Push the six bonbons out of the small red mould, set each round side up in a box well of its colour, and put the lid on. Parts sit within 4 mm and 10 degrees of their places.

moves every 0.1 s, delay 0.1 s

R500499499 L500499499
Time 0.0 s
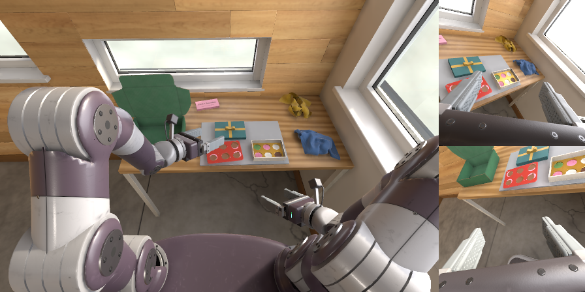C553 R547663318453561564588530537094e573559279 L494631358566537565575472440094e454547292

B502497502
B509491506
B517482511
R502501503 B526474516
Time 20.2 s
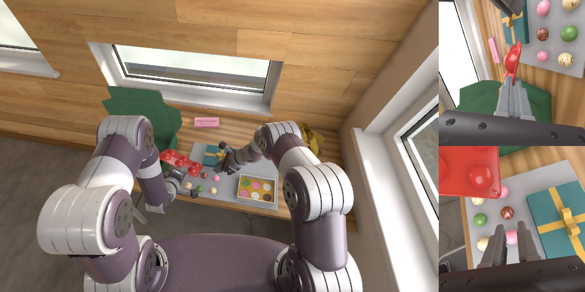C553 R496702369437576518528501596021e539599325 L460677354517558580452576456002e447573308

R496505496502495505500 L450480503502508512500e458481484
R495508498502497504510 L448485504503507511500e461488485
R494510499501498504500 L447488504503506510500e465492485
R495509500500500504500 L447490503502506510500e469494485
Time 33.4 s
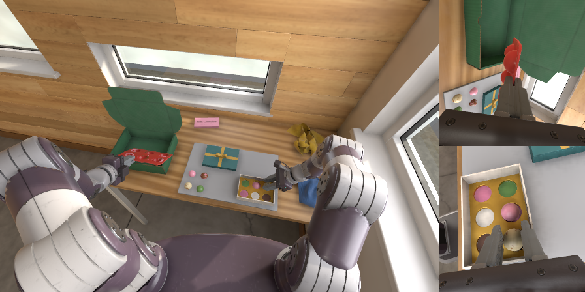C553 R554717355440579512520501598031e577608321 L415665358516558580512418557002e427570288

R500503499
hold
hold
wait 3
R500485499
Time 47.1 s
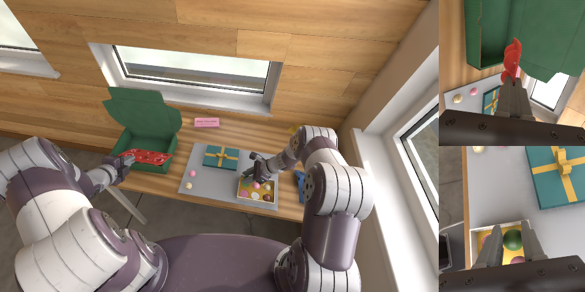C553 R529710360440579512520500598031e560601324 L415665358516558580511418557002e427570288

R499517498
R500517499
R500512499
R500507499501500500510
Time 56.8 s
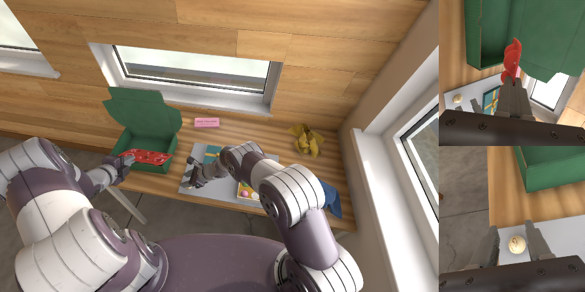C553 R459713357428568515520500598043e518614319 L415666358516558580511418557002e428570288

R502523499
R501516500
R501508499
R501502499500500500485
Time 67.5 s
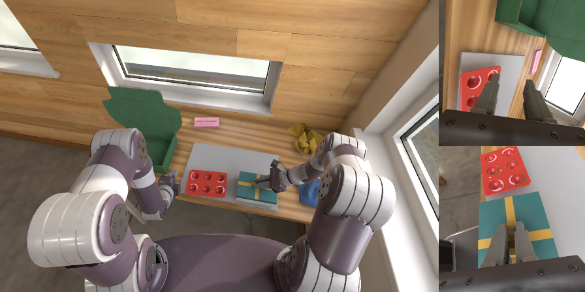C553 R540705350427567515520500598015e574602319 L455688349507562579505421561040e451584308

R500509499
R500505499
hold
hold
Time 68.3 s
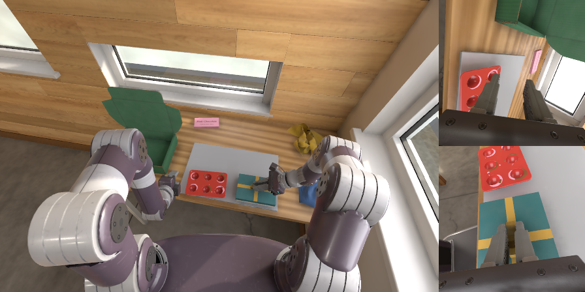C553 R540710350427567515520500598015e575607320 L455689349507562579506421561040e450584308

hold
hold
hold
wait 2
R502487498
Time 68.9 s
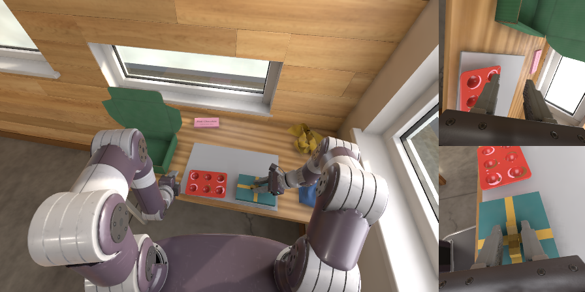C553 R540711350427567515520500598031e575607320 L455689349507562579506421561040e450584308

R505474498500500499506
R509467497
R512465496500500500511
R517462495
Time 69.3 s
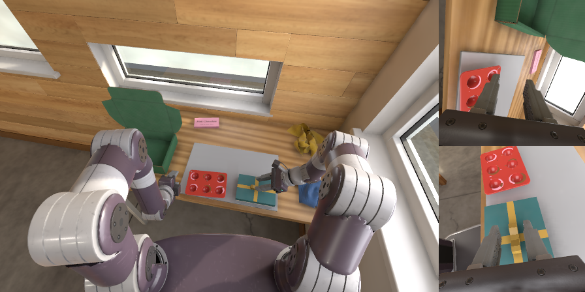C553 R544700350428567515521500598048e576595316 L455689349507562579505421561040e450584308

R521460495500500501511
R523459495
R521461495499499500500
R512476496
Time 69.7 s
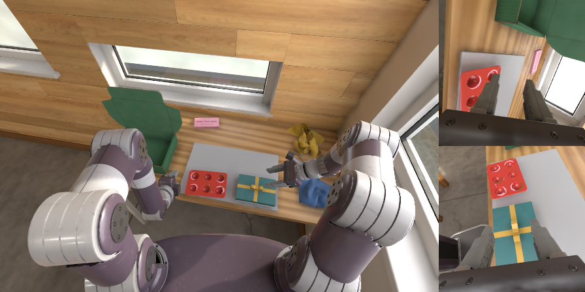C553 R553683348427567516521500598059e580581310 L455689349507562579506421561040e450584308

hold
R500499499
hold
R500499499
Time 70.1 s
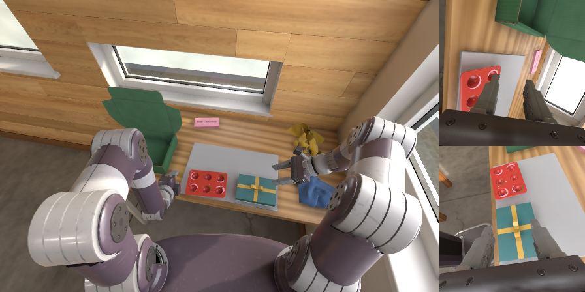C553 R555679347427567515520500598059e580580309 L455689349507562578506421561040e450584308

hold
hold
hold
hold
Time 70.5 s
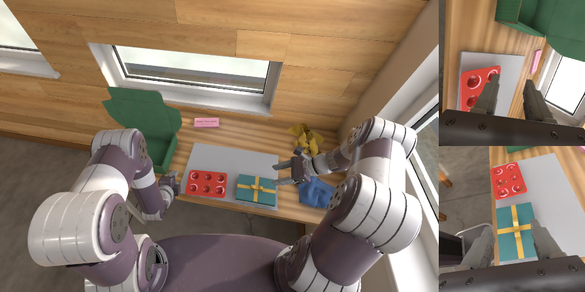C553 R555679347427567515520500598059e580580309 L455689349507562579506421561040e450584308

hold
hold
hold
hold
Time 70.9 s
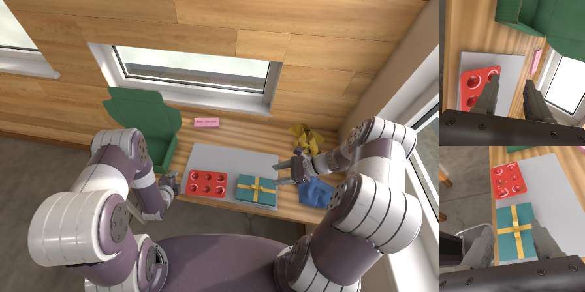C553 R555679347427567515520501598059e580580309 L455689349507562579506421561040e450584308

done
